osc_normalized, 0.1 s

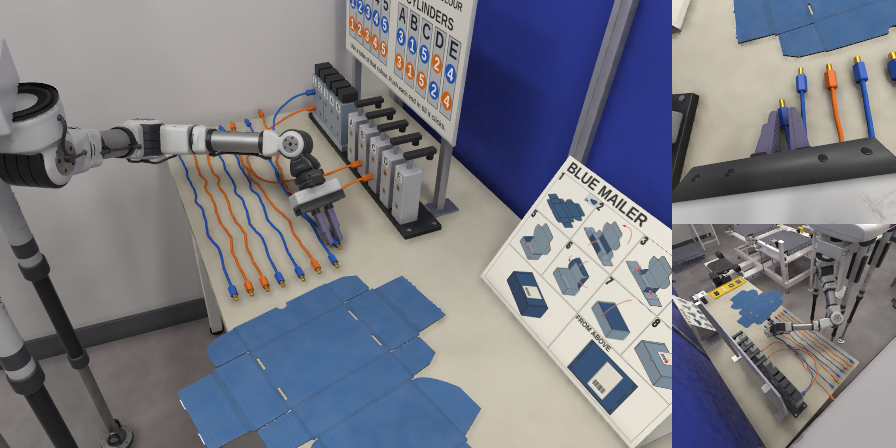R 766 -53 18, 16 -68 -71, -97 -22 -1, 13. Base. Camera 447 -968 847, 26 73 -63, 94 -33 0

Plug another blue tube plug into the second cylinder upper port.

[-0.001, -0.001, 0.067, 0.000, 0.000, 0.027, 0.99, 0.000, 0.000, 0.000]
